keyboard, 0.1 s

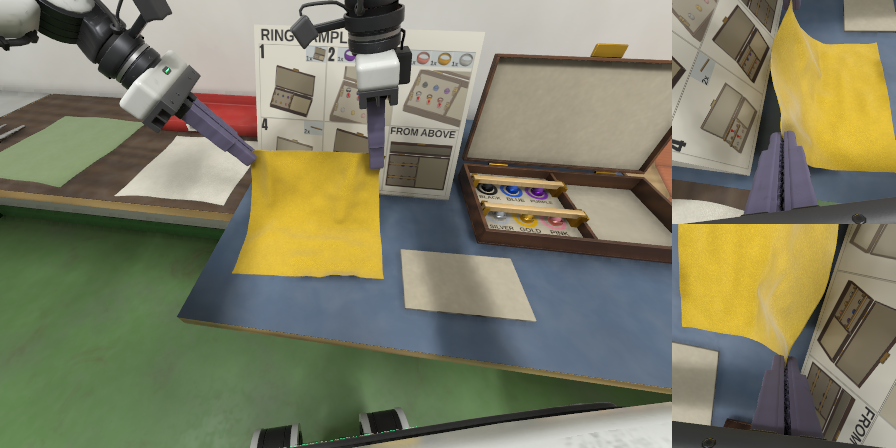R 70 254 372, 13 99 -1, 4 0 100, 2. L -157 254 385, 59 80 6, 11 0 -99, 2. Base. Head -7 49. Camera 374, 0 75 66, 100 0 0

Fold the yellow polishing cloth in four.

R> d1 f3 s15 x2 L> d1 f3 s16 e4 z3
